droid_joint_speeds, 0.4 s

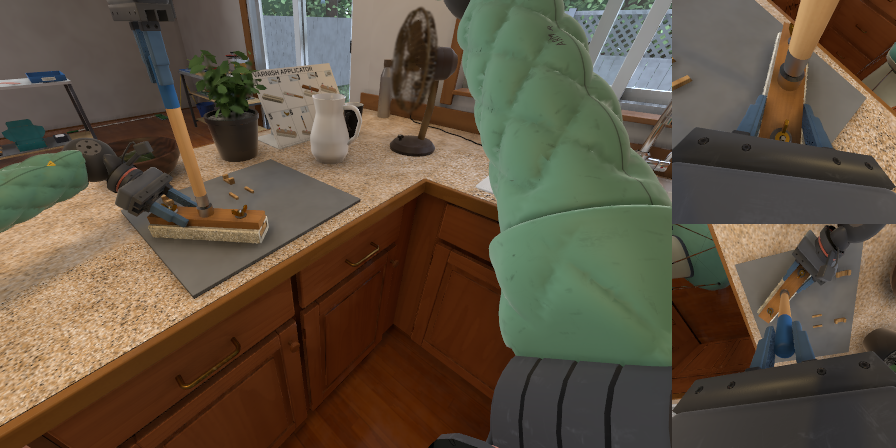R joints 130 33 -104 94 -57 96 -46, 735 -99 338, 0 0 -100, 97 26 0, 23. L joints 84 28 -80 87 -45 78 -74, 765 -71 60, -51 -64 -58, -78 62 0, 48. Torso joints 542. Base. Camera 137 -50 408, 68 -46 -57, -55 -83 1

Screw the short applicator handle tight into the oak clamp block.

[0.24, -0.07, -0.36, 0.00, 0.20, -0.20, 1.96, 1.00, 0.00, 0.00, 0.00, 0.00, 0.00, 0.00, 0.00, 0.66, 0.001, 0.000, 0.000, 0.000]
